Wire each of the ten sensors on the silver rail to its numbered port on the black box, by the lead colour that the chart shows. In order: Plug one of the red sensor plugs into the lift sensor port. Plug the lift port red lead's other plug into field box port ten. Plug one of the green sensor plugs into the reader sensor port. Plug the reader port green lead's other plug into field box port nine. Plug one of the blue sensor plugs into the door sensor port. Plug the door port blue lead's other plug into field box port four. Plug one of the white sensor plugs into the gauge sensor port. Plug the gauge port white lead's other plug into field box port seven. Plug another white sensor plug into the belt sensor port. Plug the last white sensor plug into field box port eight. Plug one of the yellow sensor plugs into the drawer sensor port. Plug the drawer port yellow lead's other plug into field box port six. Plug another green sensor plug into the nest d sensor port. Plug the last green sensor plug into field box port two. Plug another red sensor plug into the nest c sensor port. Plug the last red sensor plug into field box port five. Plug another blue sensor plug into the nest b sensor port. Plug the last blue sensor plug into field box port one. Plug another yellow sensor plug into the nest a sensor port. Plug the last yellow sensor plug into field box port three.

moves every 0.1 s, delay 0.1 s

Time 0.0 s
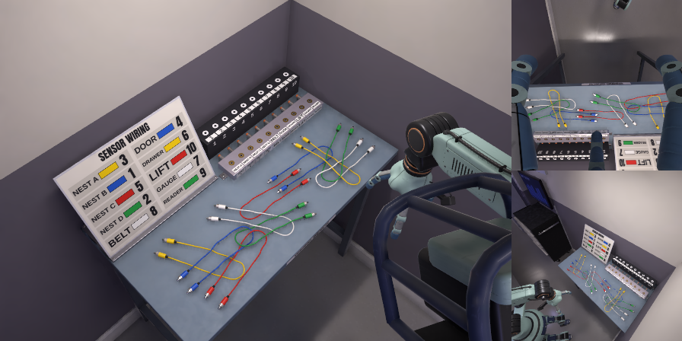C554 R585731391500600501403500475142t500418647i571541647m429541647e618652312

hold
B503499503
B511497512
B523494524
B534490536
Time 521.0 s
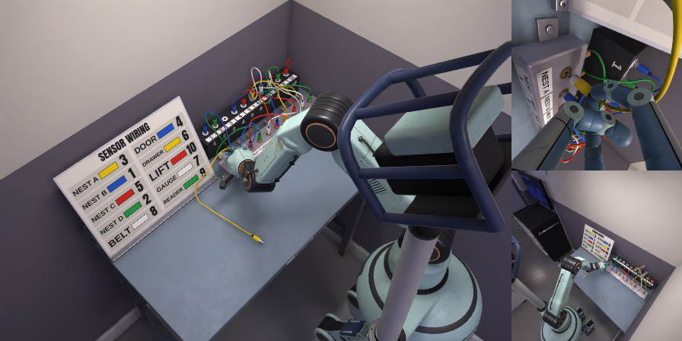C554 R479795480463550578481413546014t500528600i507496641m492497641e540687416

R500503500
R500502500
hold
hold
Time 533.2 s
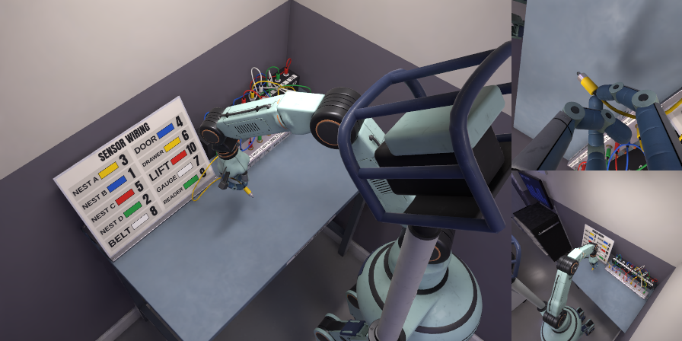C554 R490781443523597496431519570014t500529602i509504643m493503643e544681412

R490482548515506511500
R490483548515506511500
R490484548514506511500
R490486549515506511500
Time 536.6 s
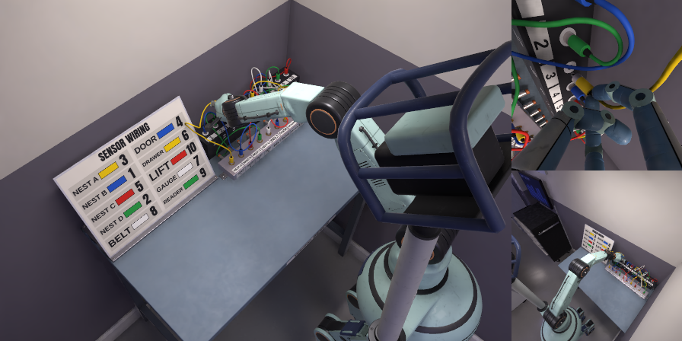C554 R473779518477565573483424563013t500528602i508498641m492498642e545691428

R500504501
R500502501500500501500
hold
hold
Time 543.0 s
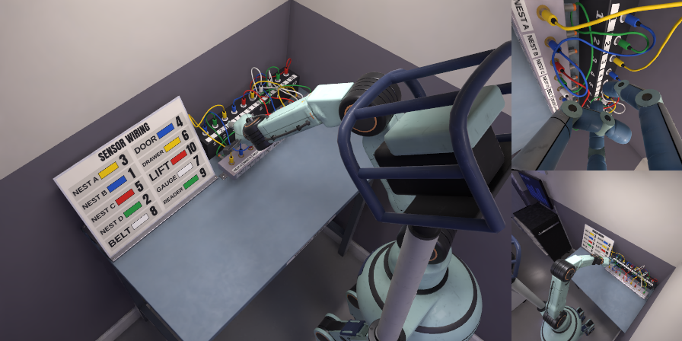C554 R490772485477571567482429568026t500528603i515508647m485509646e560668410

R533494460490499495500
R535495461490499495500
R536497462491499495500
R535498463492499496500
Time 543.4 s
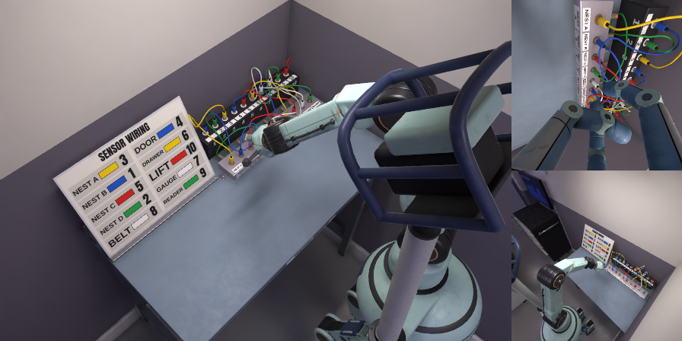C554 R505769467480580556476440577026t500528603i515508647m485509646e574659401

R531499468493499497500
R525500474494500497500
R518500482
R513501488
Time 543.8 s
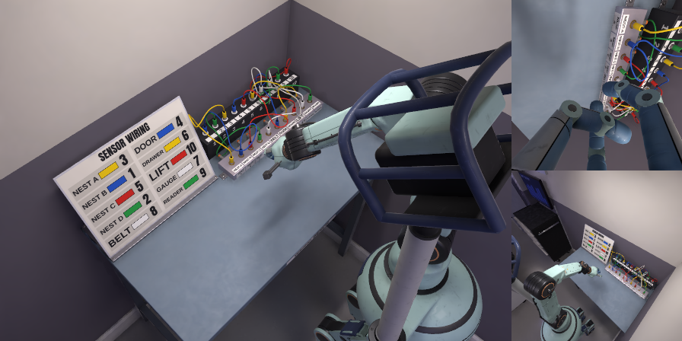C554 R518768455482585549473448581026t500528603i515508647m485509646e585654394

R506501494
hold
R500500500
R500500500
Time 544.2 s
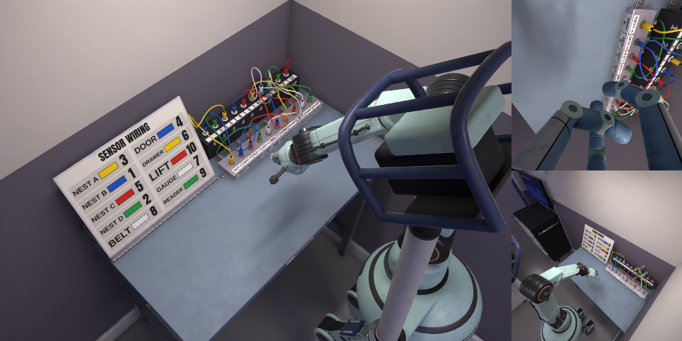C554 R522768450484586548472450582026t500528603i515508647m485509646e588654393

Rt500496510i510506500m490506500
Rt500484527m489507501
Rt500481529i519511505m481511505
Rt500483518i519511504m481511504
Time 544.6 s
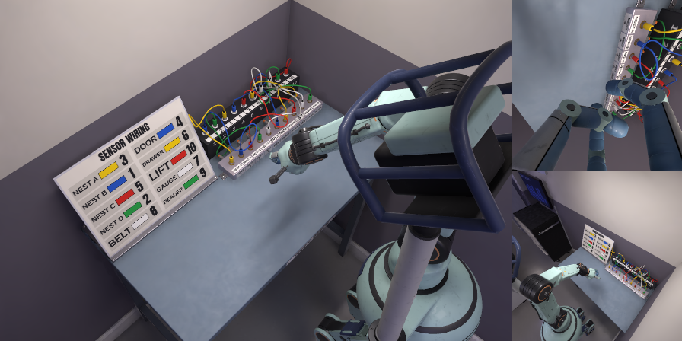C554 R522768450484587547472450582030t500527608i519510647m481511647e588654393

Rt500482512i519511502m481511502
Rt500471518i519512500m480511500
Rt500469517i519512498m480511498
Rt500466514i518511498m482510498
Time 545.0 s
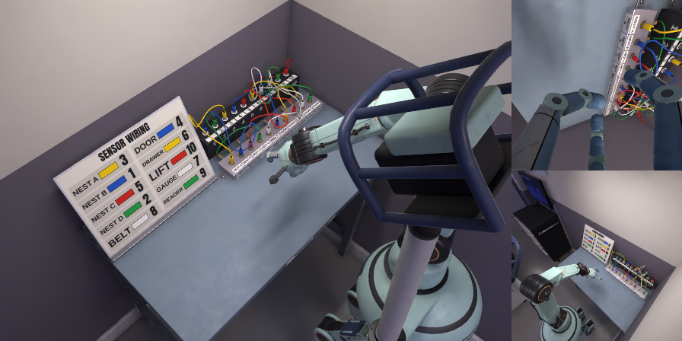C554 R522768450484587547472450582048t500503635i540523651m460523651e588654393

Rt500464508i515508498m486508498
Rt500463503i511506498m490506498
Rt500471498i509505498m491505498
Rt500471494i508504498m492505498
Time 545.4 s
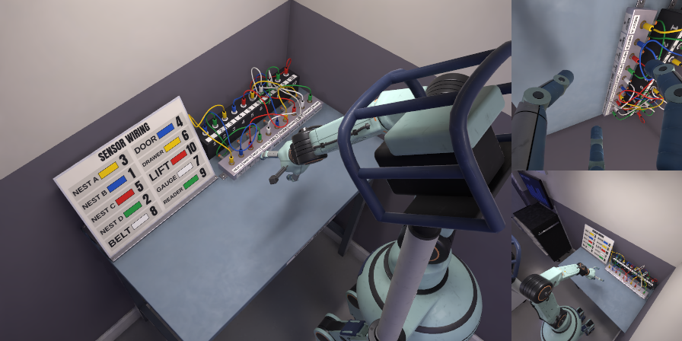C554 R522768450484587547472450582105t500459655i561535649m439535649e588654393

Rt500472492i506504498
Rt500480494i504502499
hold
Rt500499499
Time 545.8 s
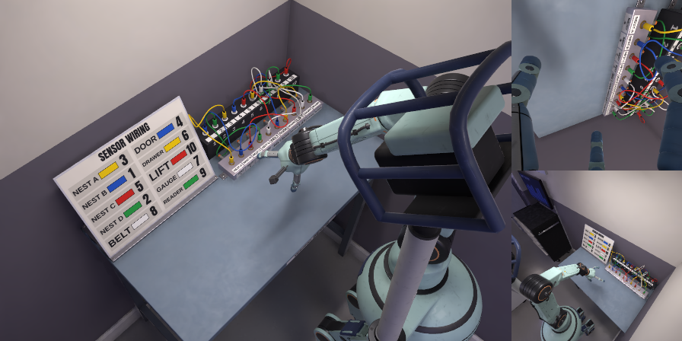C554 R522768450484587547472450582142t500418647i570540647m430541647e588654393

hold
hold
Rt500501500
hold
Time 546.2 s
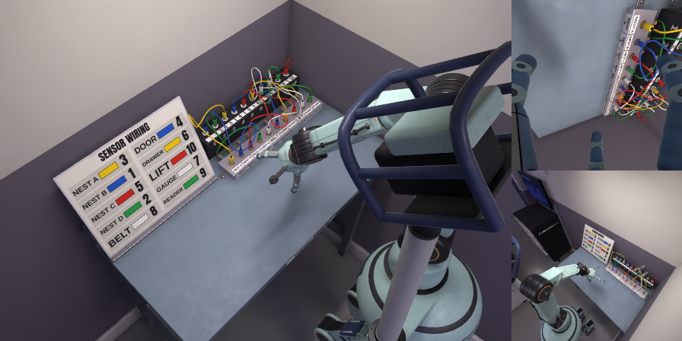C554 R522768450484587547472450582142t500418646i571541646m430541647e588654393

hold
hold
hold
hold
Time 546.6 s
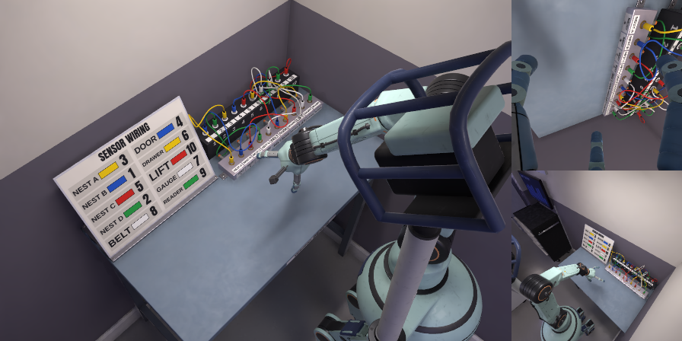C554 R522768450484587547472450582142t500418646i571541646m430541647e588654393

done
